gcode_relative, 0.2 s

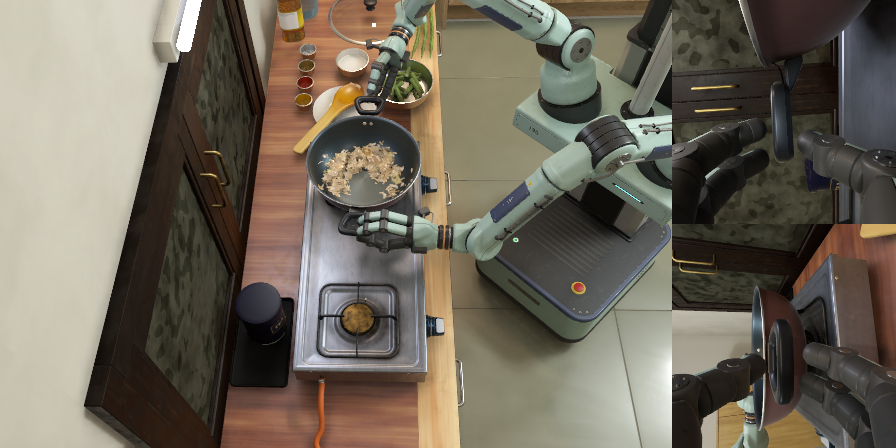R 481 -532 958, 90 36 -24, -23 -9 -97, 31, tips 0 -28 176, 15 26 178, -15 25 178. L 814 -221 953, 65 -76 -1, -1 1 -100, 26, tips 0 24 177, 15 -25 178, -15 -25 178. Camera 1370 408 2325, -32 -43 -84, -73 68 -6

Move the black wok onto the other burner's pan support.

T1 G91 G1 X9.6 Y3.5 Z-2.0 A-0.2 B-0.3 C-0.1 S23.7
T1 M100 (thumb) 0.0 2.3 0.0
T1 M100 (index) 0.0 -2.3 0.0
T1 M100 (middle) 0.0 -2.8 0.0
T2 G91 G1 X5.8 Y-7.5 Z-0.7 A0.0 B0.0 C0.0 S16.4
T2 M100 (thumb) 0.0 -3.5 0.0
T2 M100 (index) 0.0 2.8 0.0
T2 M100 (middle) 0.0 2.8 0.0
